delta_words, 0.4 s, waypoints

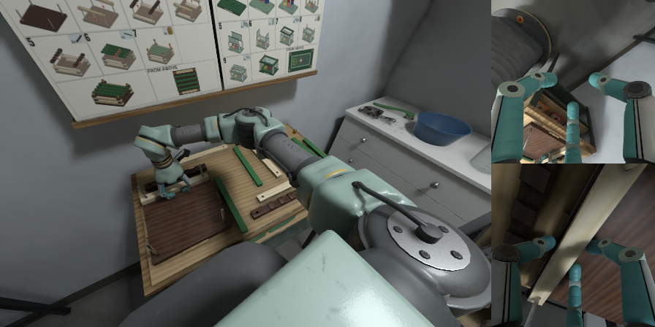R -255 542 394, -1 100 6, 48 5 -88, 42, tips 0 -35 147, 21 16 145, -21 15 144. L -486 419 -81, 0 100 0, -95 0 -30, 49, tips 0 33 147, 28 -17 146, -28 -16 147. Base. Head -34 46. Camera 716, 0 72 70, 100 0 0

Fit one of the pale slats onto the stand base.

R left 1 up 10 near 1 open 10t500501500i508501502m489502503 L right 0 tipaway 0 close 1t500501500i500500501m500500500 B500500500 E500500
